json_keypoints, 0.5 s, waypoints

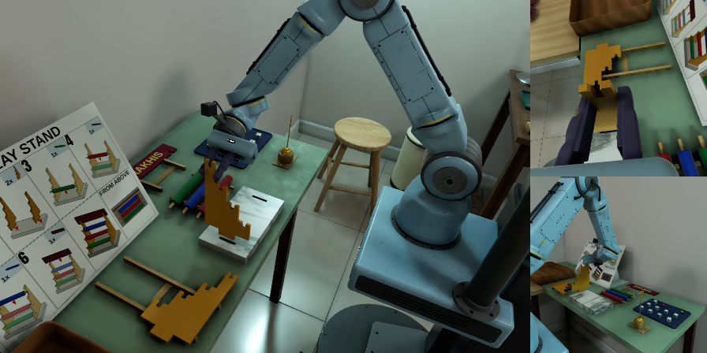R 517 251 200, 1 91 -42, 100 -1 0, 22. Base. Camera 174 840 711, 27 -75 -61, -91 -41 9
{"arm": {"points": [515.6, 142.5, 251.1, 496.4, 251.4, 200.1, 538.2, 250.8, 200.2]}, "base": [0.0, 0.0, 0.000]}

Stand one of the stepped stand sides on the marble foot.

{"arm": {"points": [514.4, 140.8, 238.6, 505.5, 249.8, 188.1, 525.5, 249.6, 188.2]}, "base": [-0.2, 0.0, 0.000]}
